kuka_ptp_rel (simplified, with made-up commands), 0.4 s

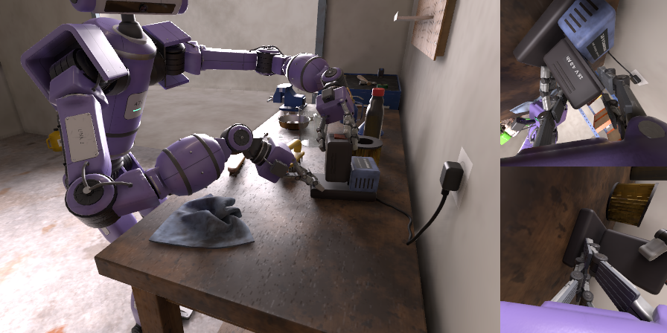R joints 56 46 -32 112 -152 55 -59, 685 -41 41, 73 41 -54, 48 27 84, 0. L joints 96 62 -69 78 141 -44 -95, 723 21 145, 19 -85 -49, 91 -3 41, 65. Torso joints 427. Camera 808 -778 424, -35 84 -42, 92 38 -2

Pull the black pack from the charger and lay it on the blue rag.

R: PTP_REL {A1 -0.03, A2 0.03, A3 0.02, A4 0.05, A5 0.00, A6 0.00, A7 0.01}
R: GRIP(0.5)
L: PTP_REL {A1 1.58, A2 0.82, A3 0.32, A4 0.95, A5 -0.71, A6 -0.61, A7 2.38}
L: GRIP(56.9)
